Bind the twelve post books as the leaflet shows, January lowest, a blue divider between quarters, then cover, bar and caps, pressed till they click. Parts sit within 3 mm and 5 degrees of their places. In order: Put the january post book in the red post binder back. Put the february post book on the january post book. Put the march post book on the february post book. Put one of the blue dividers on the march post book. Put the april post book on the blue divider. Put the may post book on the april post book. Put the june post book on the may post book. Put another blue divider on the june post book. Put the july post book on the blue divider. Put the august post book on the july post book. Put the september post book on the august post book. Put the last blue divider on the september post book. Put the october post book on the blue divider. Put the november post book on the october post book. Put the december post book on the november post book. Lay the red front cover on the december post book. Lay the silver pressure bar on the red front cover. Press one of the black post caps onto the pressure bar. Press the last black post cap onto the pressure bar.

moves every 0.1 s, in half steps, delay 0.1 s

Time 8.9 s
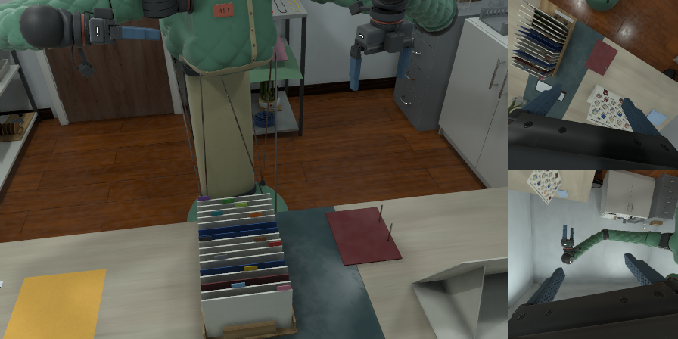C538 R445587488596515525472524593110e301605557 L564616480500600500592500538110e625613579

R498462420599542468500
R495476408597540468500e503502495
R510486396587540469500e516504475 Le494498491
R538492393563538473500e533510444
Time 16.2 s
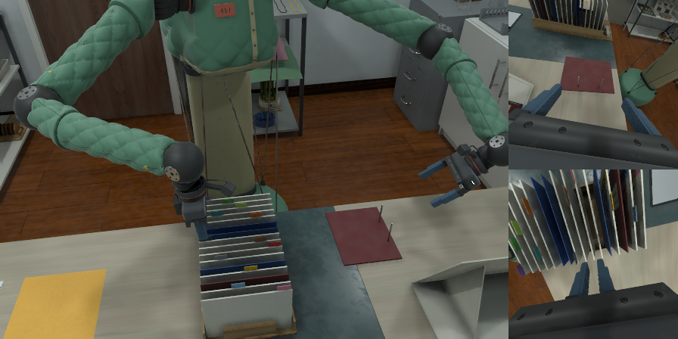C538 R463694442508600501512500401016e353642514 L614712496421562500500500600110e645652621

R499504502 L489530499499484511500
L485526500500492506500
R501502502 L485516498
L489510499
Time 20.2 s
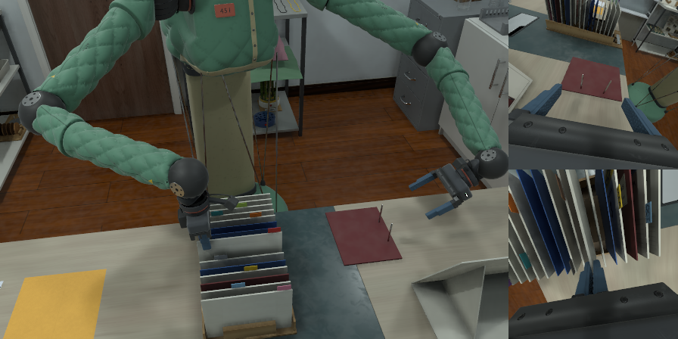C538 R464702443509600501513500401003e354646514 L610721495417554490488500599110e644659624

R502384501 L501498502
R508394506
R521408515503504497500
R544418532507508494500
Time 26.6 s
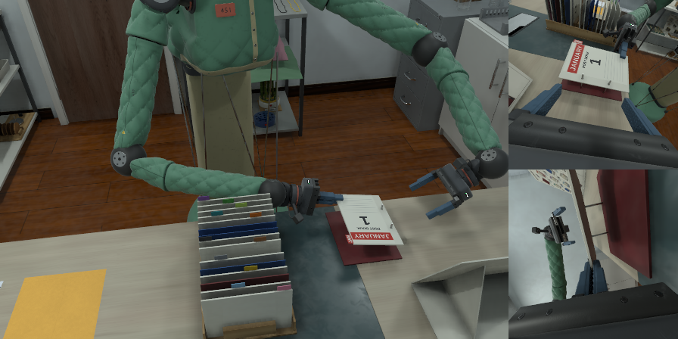C538 R560733512598518503482598497003e387718556 L611721496416554490488500599110e643659624

R499530502498500507500
R498516501497500505500
R499504502
hold
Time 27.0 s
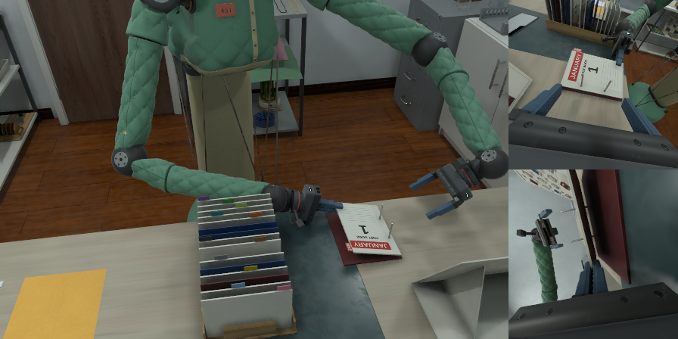C538 R560740512597524503476597497003e388717555 L611721495416554490488500599110e643659624

hold
hold
R498496501500500500540
hold
hold
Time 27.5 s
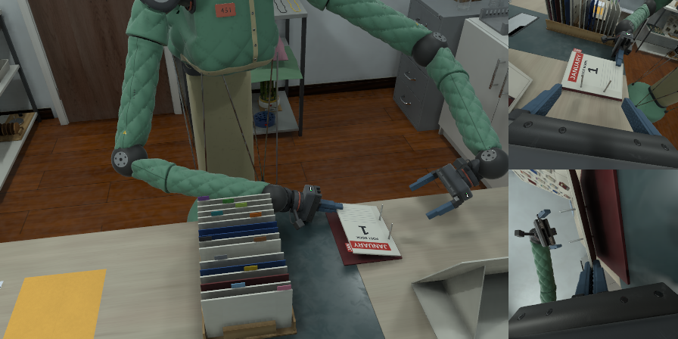C538 R560741512597525503475597497003e388717555 L611721495416554490488500599110e643659624

R499496502
hold
hold
R492496502e505498497
R482496501e495496497
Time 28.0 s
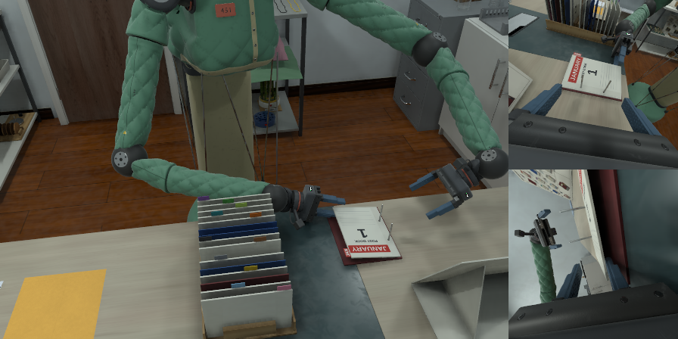C538 R560741512597525503476597496043e388717555 L611721495416554490488500599110e643659624

R467496498e482496503
R452498498e471498510
R449494501e467496509
R458488505e472494505
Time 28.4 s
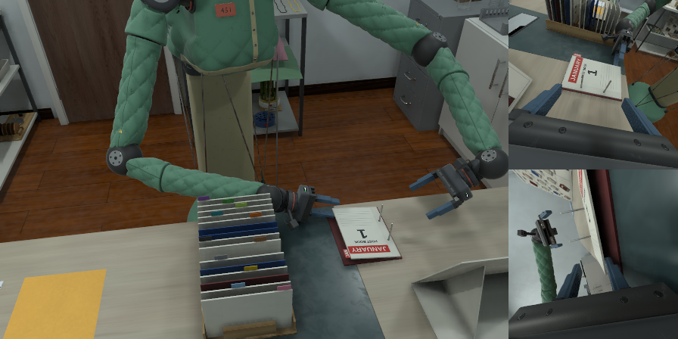C538 R554740512597525503475597497043e383716555 L611721495416554490488500599110e643659624

R469470508500498500500
R477446516498496501500
R476430521493492506500
R475422523486484510500
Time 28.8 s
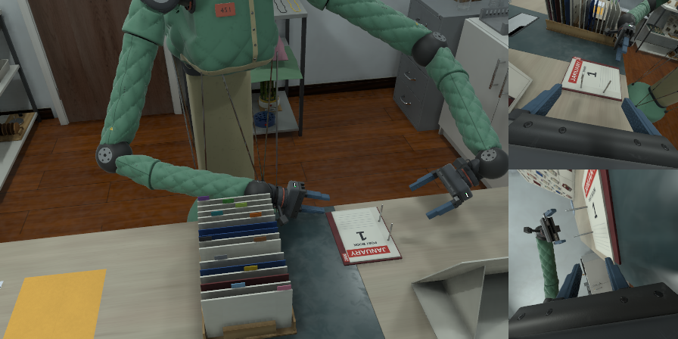C538 R547735513597525504475597496043e375713554 L611721496416554490488500599110e643659624

R473428522481478513500
R474434519479474516500
R475444517478474518500
R477450514476472519500
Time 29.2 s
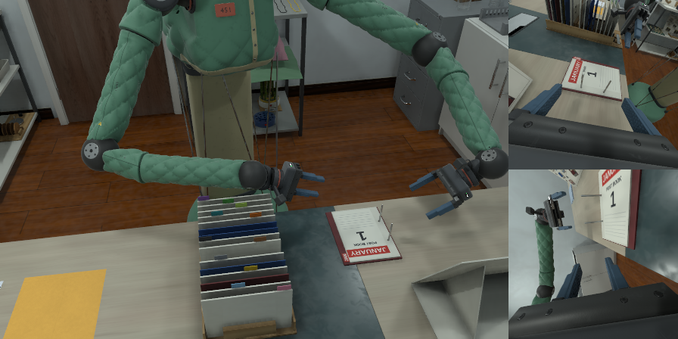C538 R542721518593534513468593481043e369702545 L611721495416554490488500599110e643659624

R478454512478472518500
R475458509478472518500
R476462510478472518500
R475462507476472519500
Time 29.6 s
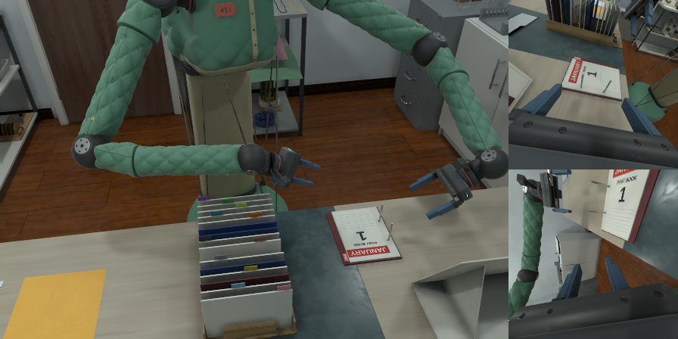C538 R538712520584549523462583460043e368692535 L611721495416554490488500599110e643659624

R475464507478474518500e514448451
R474464505478474518500
R474466503478472518500
R474466503478472518500
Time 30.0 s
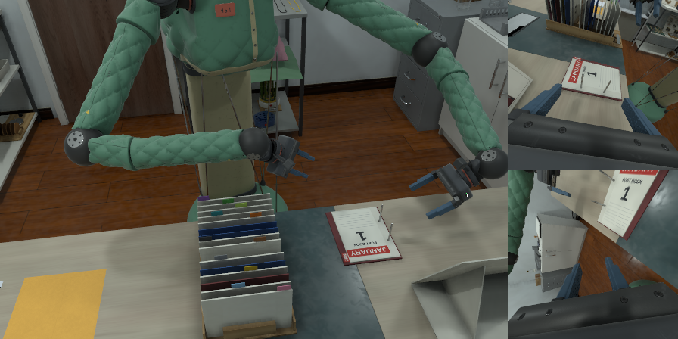C538 R533705521572563528462570440043e369681525 L611721495416554490488500599110e643659624

R473466501478474518500
R471466499476474519500
R470468497478474518500
R468468496478472518500
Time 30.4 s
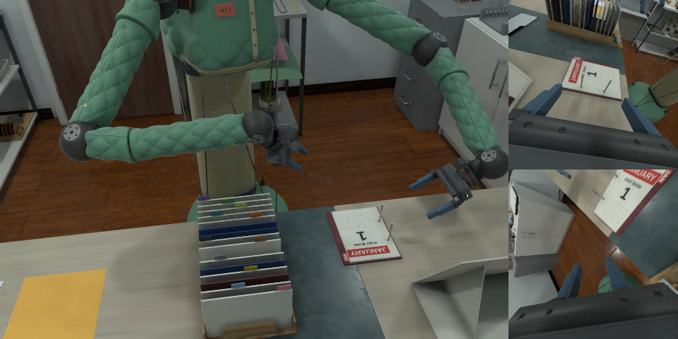C538 R528699521558576529467554423043e371672518 L611721495416554490488500599110e643659624

R467470494478472518500
R467468492477474516500
R465468493478474518500
R462468489476474519500
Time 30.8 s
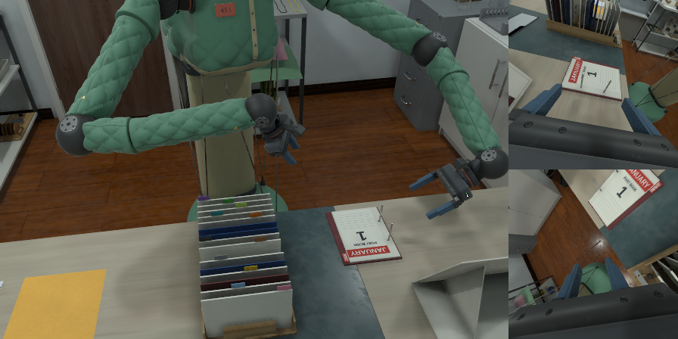C538 R522693519542587526477537410043e374662512 L611721495416554490488500599110e644659624

R462466487476474519500
R459468484478474518500
R453466479478474518500
R448468476478474518500
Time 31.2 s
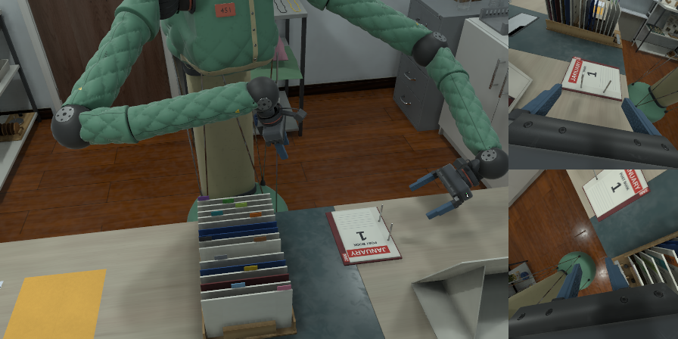C538 R515687517526595517491520402043e375653507 L611721495416554490488500599110e644659624

R442468470478474518500
R436466461479476516500e480454493
R423468452483482513500e457456503
R412476442490490509500e440462514
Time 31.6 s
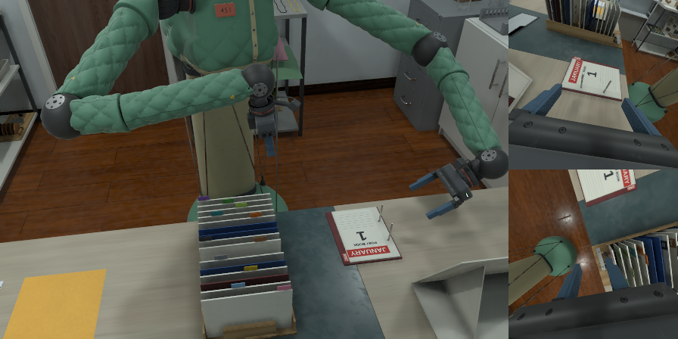C538 R503681510513599505508504400043e371643505 L611721495416554490488500599110e644659624

R408486433e426470524
R409498429
R415510429
R419520426
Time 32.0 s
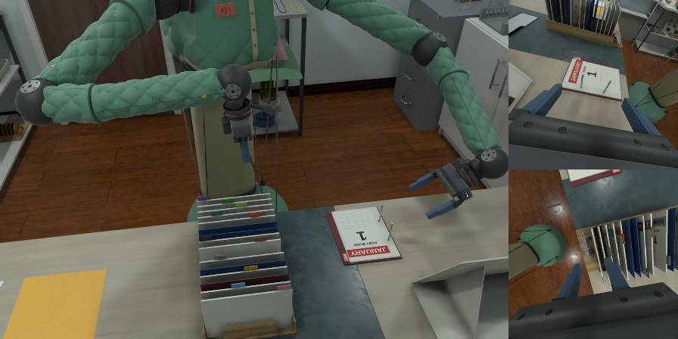C538 R486678497509600501512500401043e356636510 L611721496416554490488500599110e644659624

R420530426
R425536427
R433540433
R442542443
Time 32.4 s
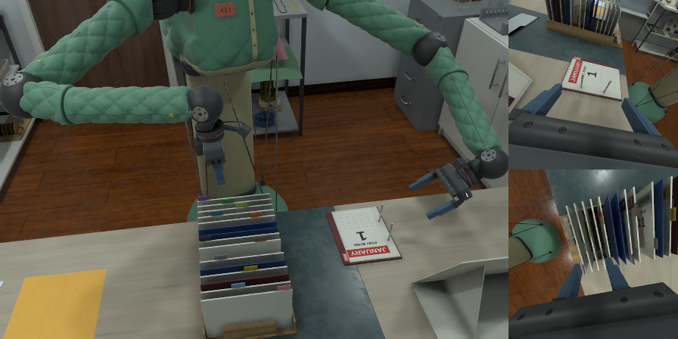C538 R470684481509600502512500401043e343635517 L611721495417554490488500599110e644659624

R456538458
R470532471
R481524482
R490514492e507504496
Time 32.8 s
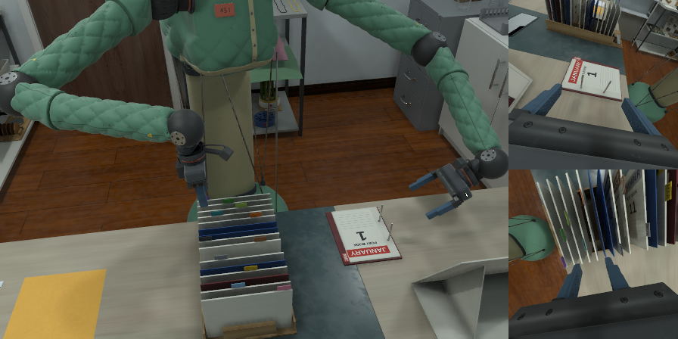C538 R460692472509600502512500401043e338636521 L610721495417554490488500599110e644659624

R496504499e511502493
Re511504493
hold
hold
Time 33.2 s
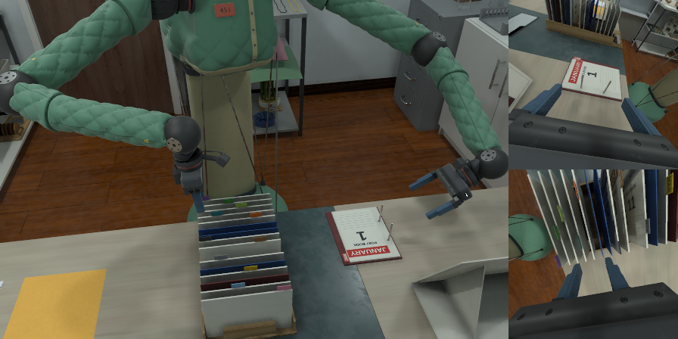C538 R459695470509600501512500401043e338636522 L610721495417554490488500599110e643659624

hold
R501498502500498500500
R501502502500498500468
R501510504
R503524505
R505536505
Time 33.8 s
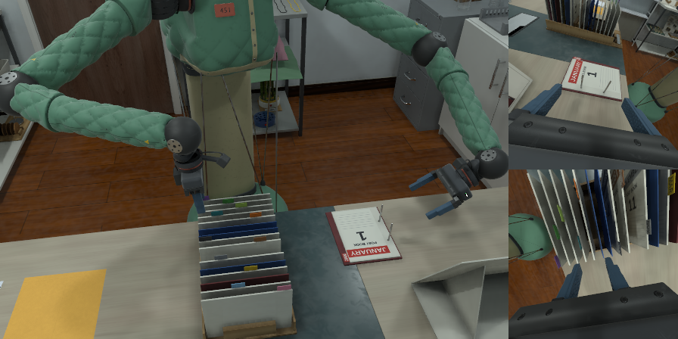C538 R459696470509600501513500401038e338636521 L610721495417554490488500599110e643659624

R505542505
R505544505
R505544503
R505544503
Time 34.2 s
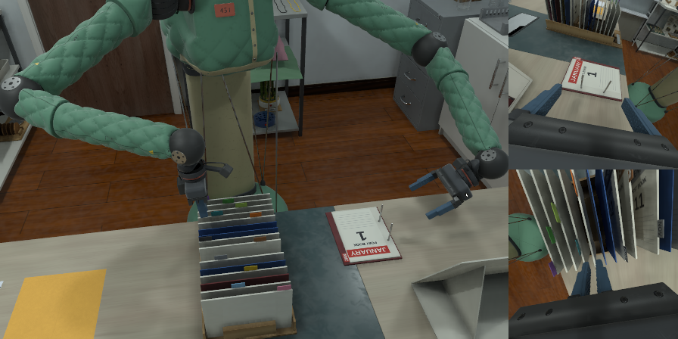C538 R460705471509600502513500401011e339640522 L610721495417554490488500599110e643659624

R503542503
R503540503e519518493
R502530501e518512491
R501520502
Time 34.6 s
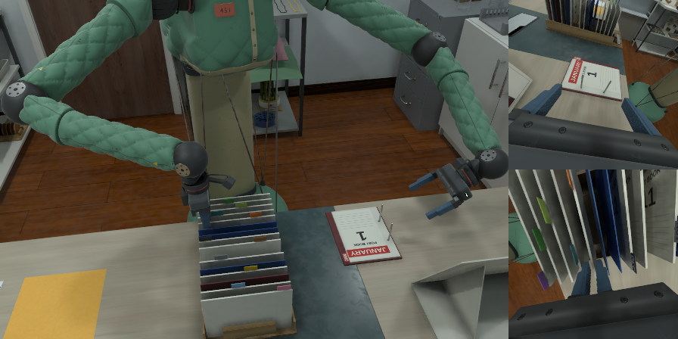C538 R461714471509600502513500401011e341643522 L610721495417554490488500599110e643659624

R501508502
hold
hold
hold
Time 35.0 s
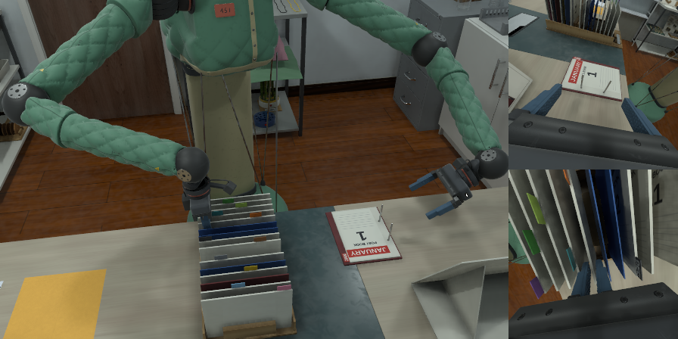C538 R461717471509600501513500401011e341644521 L610721495417554490488500599110e644659624

hold
hold
R501498502
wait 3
R501498502500500500489
hold
hold
R499496502
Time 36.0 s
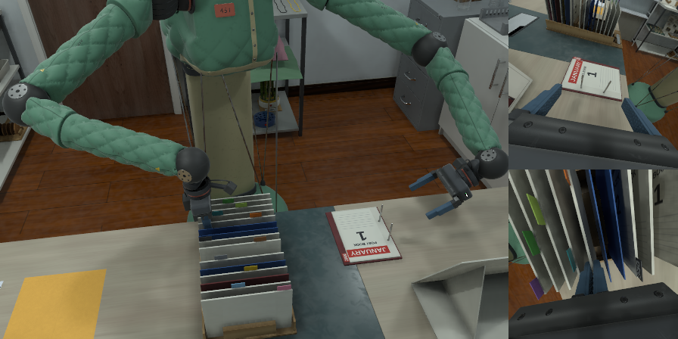C538 R461717471509600501513500401003e341644521 L610721495417554490488500599110e644659624

R499490502
R499480502
R501458502
R501432504
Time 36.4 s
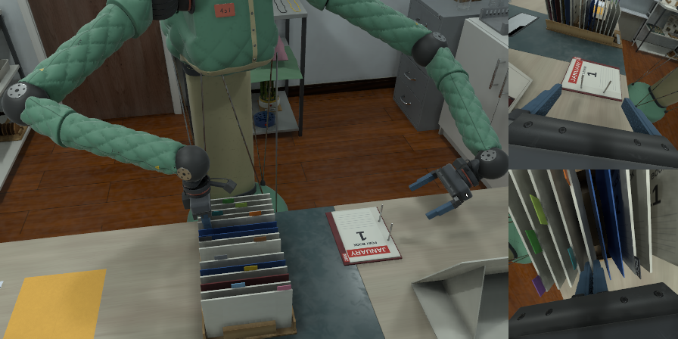C538 R461715471508600501513500401003e341644521 L610721495417554490488500599110e644659624

R501406502
R501390502
R501382502e508462483
R501384502
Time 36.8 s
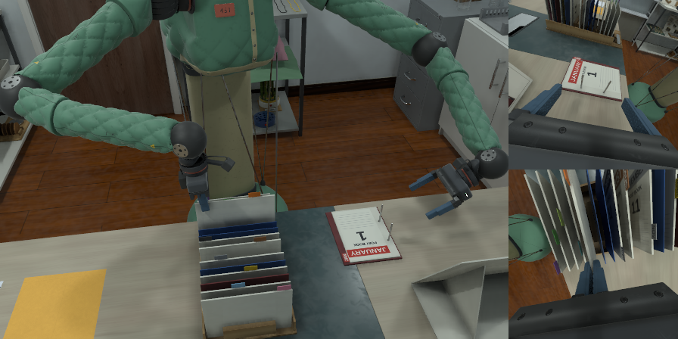C538 R461696471509600501513500401003e340638521 L610721495417554490488500599110e644659624

R503388505
R509400512501502498500
R526412522505506495500
R548426539511510493500
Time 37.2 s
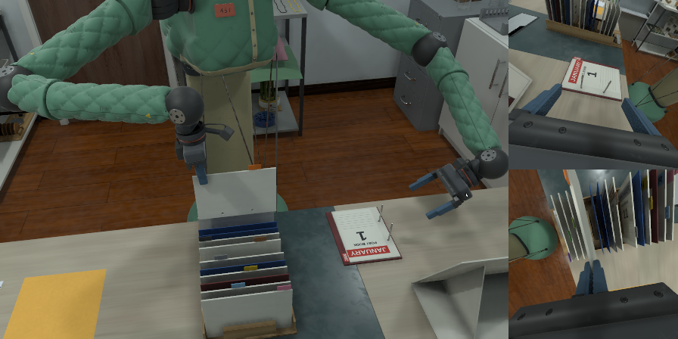C538 R462675472509600502512501401003e340631519 L610721495416554490488500599110e644659624

R568440553515516488500
R582458561521520484500e548510471
R582478561524524481500
R579492558526526481500
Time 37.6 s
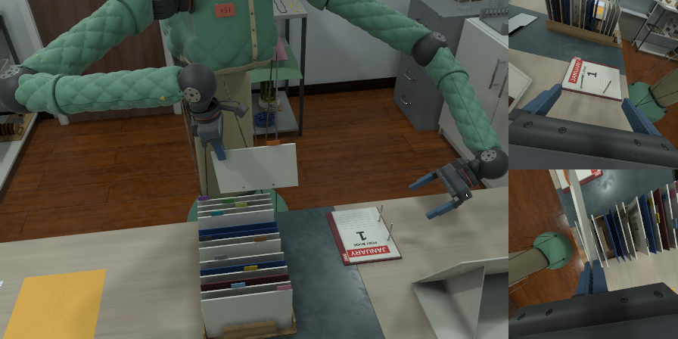C538 R477665483519598512501512401003e346630515 L610721495416554490488500599110e644659624

R570504548524526479500
R567510544524526479500
R562514539524524479500
R560518538525524479500
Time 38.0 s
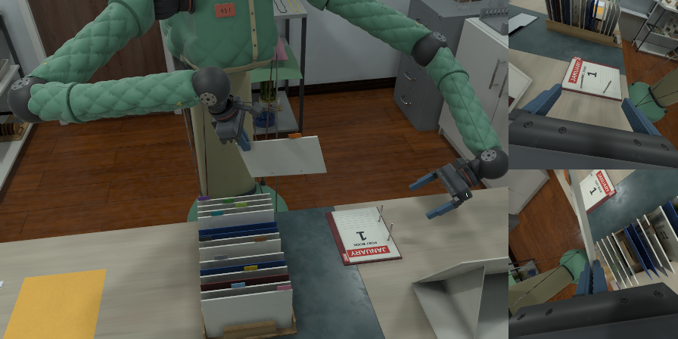C538 R492666492534591523485529406003e351636513 L611721495416554490488500599110e644659624

R556520533525526479500e519544503
R553524529524526479500e516546506
R553524527524526481500e516546506
R550528526524526481500
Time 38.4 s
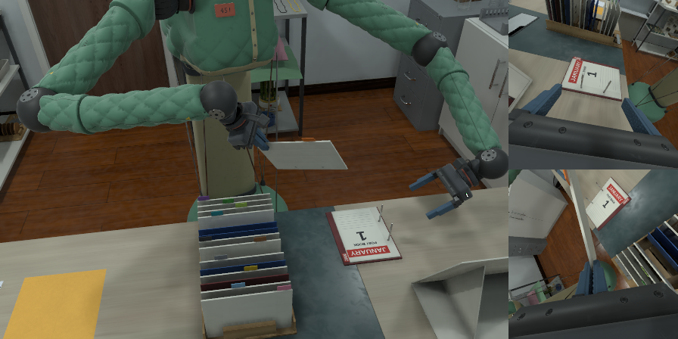C538 R503671498551581530475548416003e354644514 L611721495416554490488500599110e644659624

R548528525524526479500
R545530521524526479500
R544530519524526479500
R546532519524526479500
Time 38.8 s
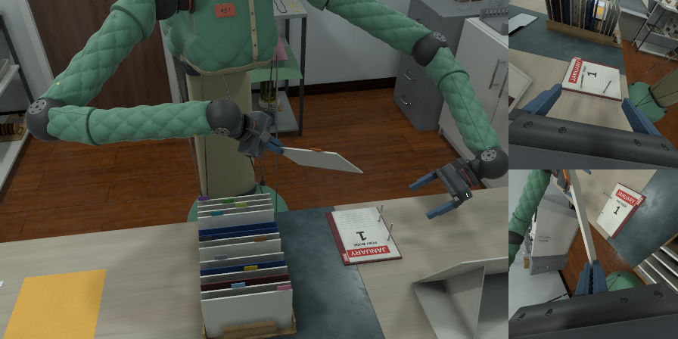C538 R514677503567567532468565431003e355654517 L611721495416554490488500599110e644659624

R544534517524524479500
R543536515524524481500
R543538514524526481500
R543540515524526479500e519558524
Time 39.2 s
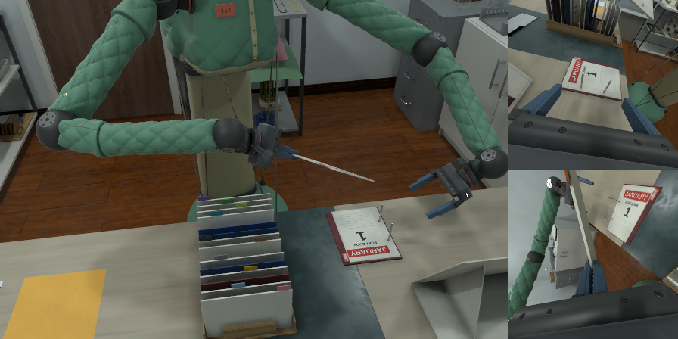C538 R523684506580552530467580450003e357665521 L611721495416554490488500599110e644659624

R543542514524526479500e522560527
R542546512524526479500
R545552513524526481500
R549556512524526481500
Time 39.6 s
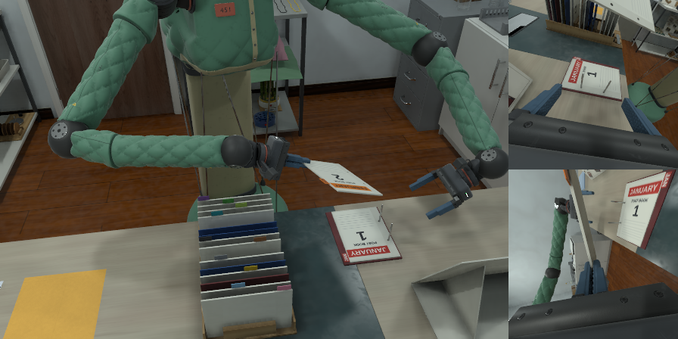C538 R533694508591535521471591471003e359676527 L611721495416554490488500599110e643659624

R553562511522526480500
R554574510522526480500
R554580510521522484500e558586549
R552578509515516488500e562580546
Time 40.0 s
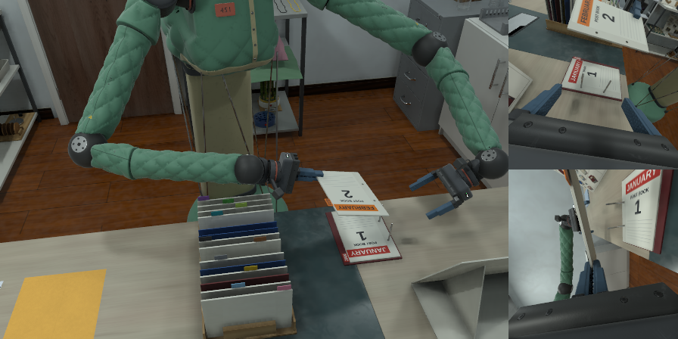C538 R544708510597520509480598491003e366692535 L611721495416554490488500599110e643659624

R548568508510512491500e561570542
R537554507
R524534504
R513520503
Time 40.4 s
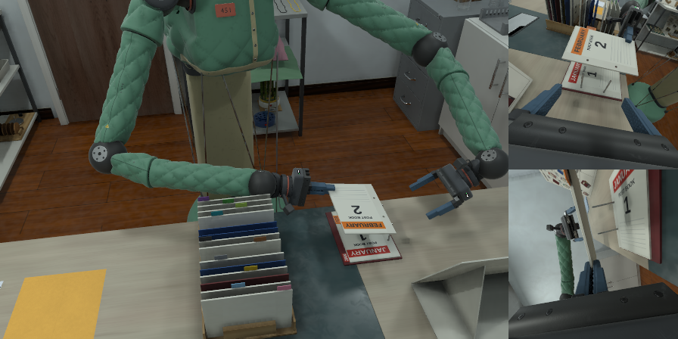C538 R553721511599515504485599498003e376705543 L611721495416554490488500599110e643659624

R507506502
hold
hold
R499496502
hold
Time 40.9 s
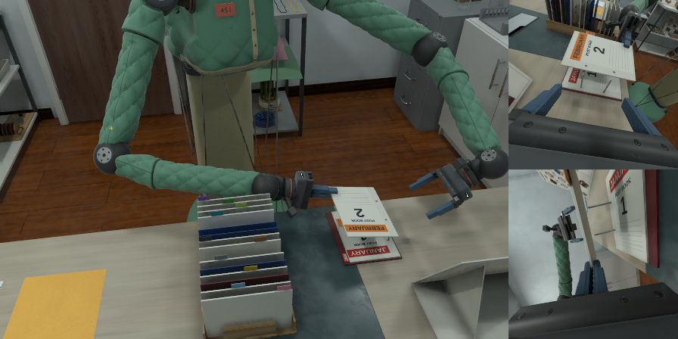C538 R555724512599515504485599498003e379707545 L611721495416554490488500599110e643659624

hold
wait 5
R496496501
hold
hold
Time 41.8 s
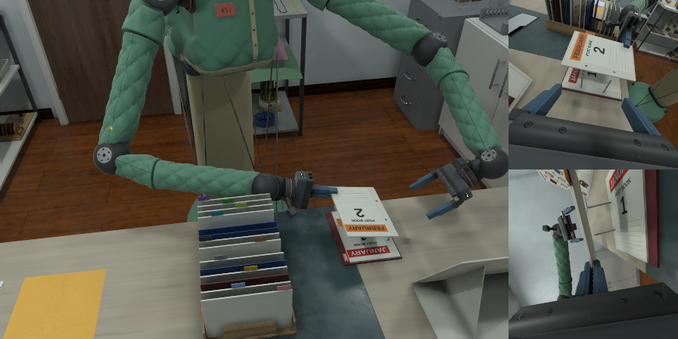C538 R554724512599516504485599498003e379707545 L611721495416554490488500599110e643659624

hold
R506496500
R516496500499502498500
R523502500
R521508503
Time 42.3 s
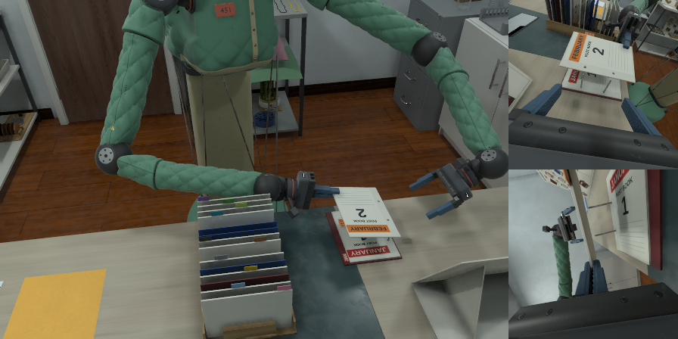C538 R557724511599515503485599498003e380707545 L611721495416554490488500599110e643659624

R513510501
R502512499
R498514501
R497518503498500501500
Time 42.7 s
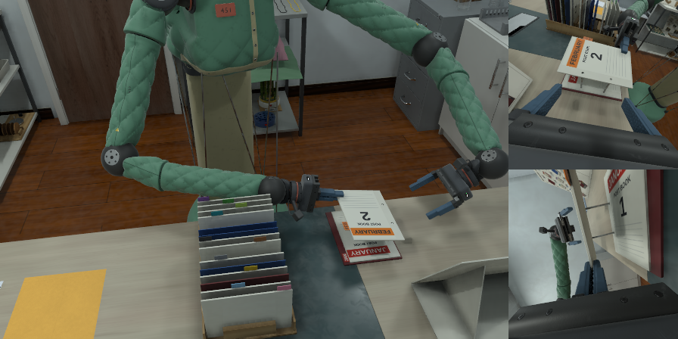C538 R559727511599515503485599498003e384710546 L611721495416554490488500599110e643659624

R499530502499500504500
R498538501498500509500
R498544501498502509500
R500538500498500509500e516496490
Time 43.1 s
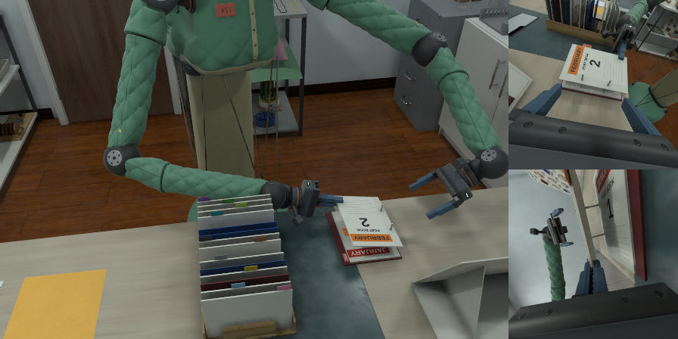C538 R559734511598519503481598497003e385711548 L611721496416554490488500599110e643659624

R499530502e514496490
R498514501499500504500e513498493
Re511504501
hold
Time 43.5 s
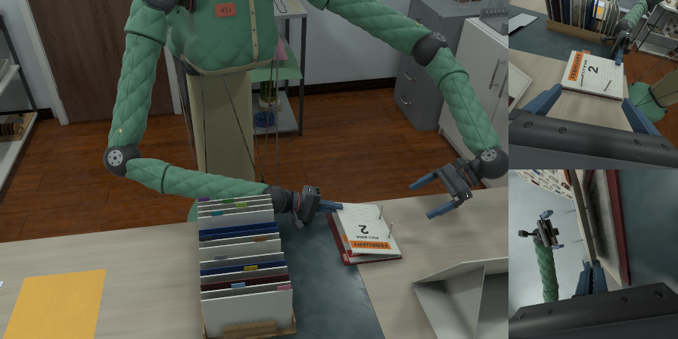C538 R560740511597523503477597497003e386710546 L611721495416554490488500599110e643659624

hold
hold
R498496501499500498536
hold
hold
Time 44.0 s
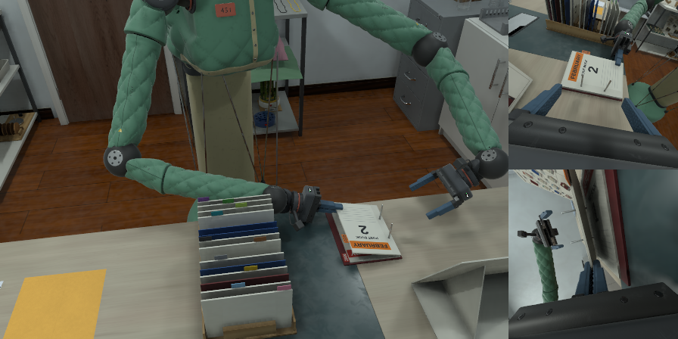C538 R560740511597523503477597497006e386710546 L611721495416554490488500599110e643659624

hold
hold
hold
R492496502
R482496501
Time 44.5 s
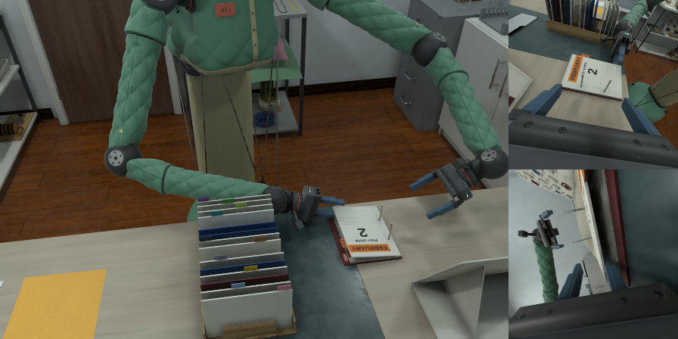C538 R560740511597522503478597497039e386711547 L611721495416554490488500599110e643659624

R467496500
R452496500
R449492501
R458488505
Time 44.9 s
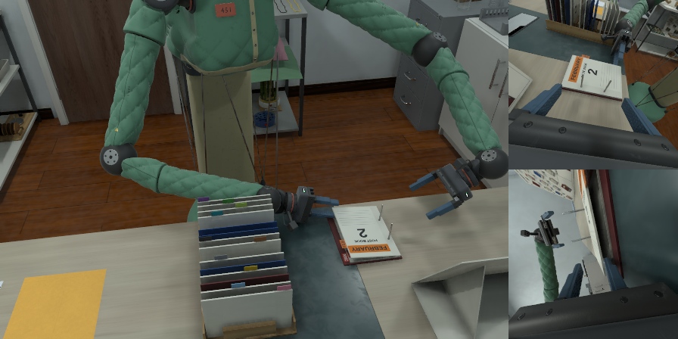C538 R554740511597522503478597497039e381710549 L611721495416554490488500599110e643659624

R468470511498500501500
R474450517499498502500e470460464
R470424520495494503500
R463408524491490506500
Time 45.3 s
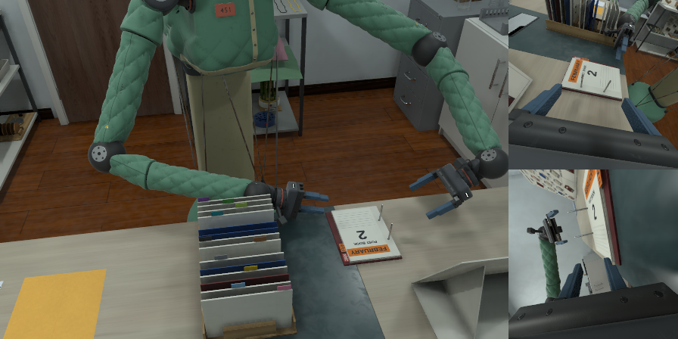C538 R547735513597523503477597496039e373706546 L611721496416554490488500599110e643659624

R456400522488486509500
R452400515485482512500
R448402507481478515500e466422451
R446404498478474518500
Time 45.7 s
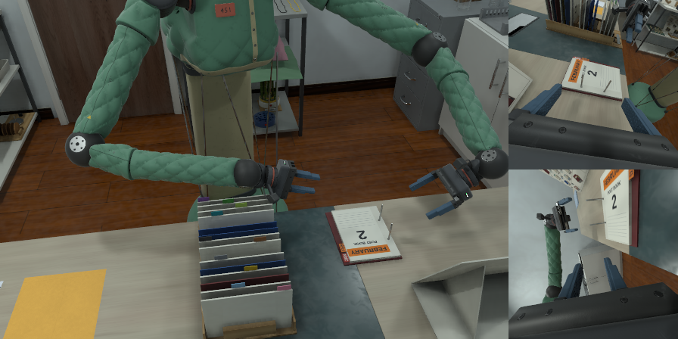C538 R538716516595529509472595487039e362690536 L611721495416554490488500599110e643659624

R444414490478472518500
R444422484478472518500
R446432477478472518500
R449440470478472518500
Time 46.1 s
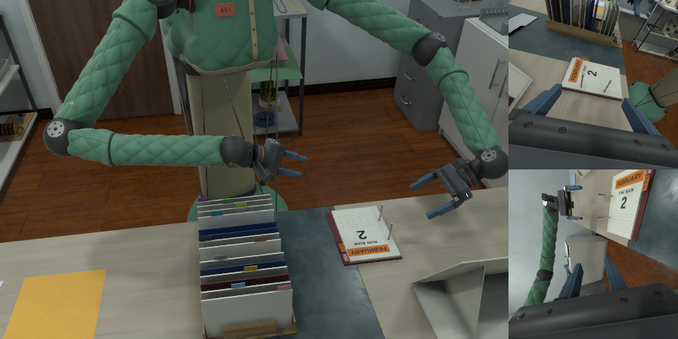C538 R527699515588543520464587466039e355674528 L611721495416554490488500599110e643659624

R447446464478472518500
R449454462477474516500
R448458458475474517500
R448464454476474519500e507450471
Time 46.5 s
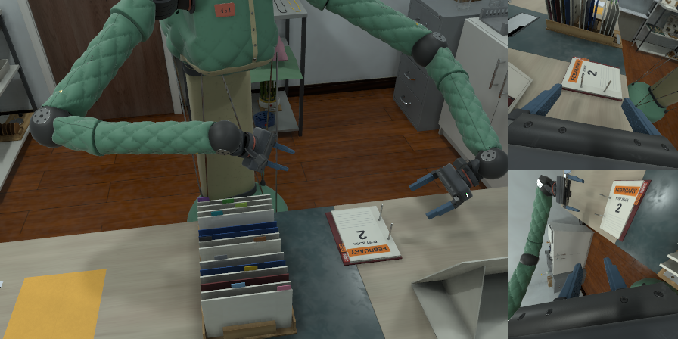C538 R517689507577558527462576446039e352662523 L611721495416554490488500599110e643659624

R450470451478474518500
R451474449478474518500
R450478445478474518500
R452480442478474518500
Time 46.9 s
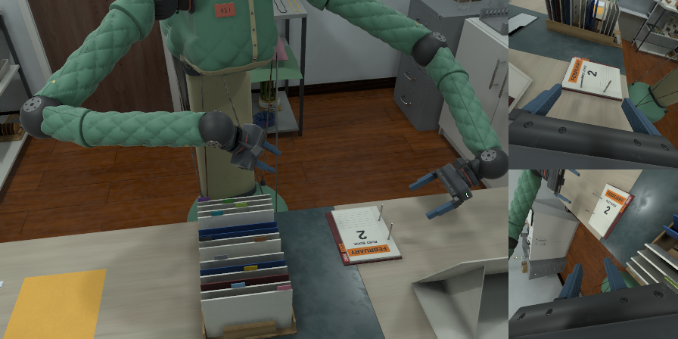C538 R507683497564571530465561428039e351652518 L611721495416554490488500599110e643659624

R451484440478474518500
R453488438476474519500
R452492436476474519500e521470478
R454494434478474518500e525470477
